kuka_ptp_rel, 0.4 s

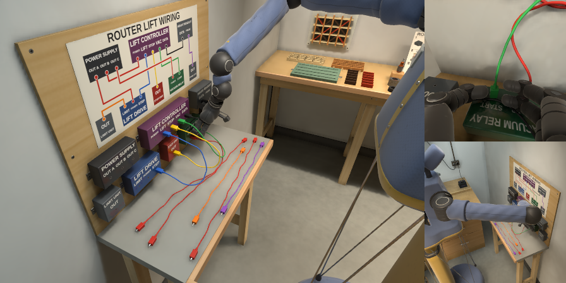R joints 90 38 -120 106 -57 -33 64, 800 -241 92, 41 -11 -90, 2 99 -11, 25, tips 0 -24 158, 15 23 160, -15 23 160. Torso joints 868. Base. Camera 335 681 768, 33 -74 -58, -91 -40 0

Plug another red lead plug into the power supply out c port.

PTP_REL {A1 0.57, A2 0.25, A3 0.33, A4 1.26, A5 -1.18, A6 -0.08, A7 1.11}
GRIP(24.6)
SET_index({index_x 0.0, index_y -2.0, index_z 0.8})
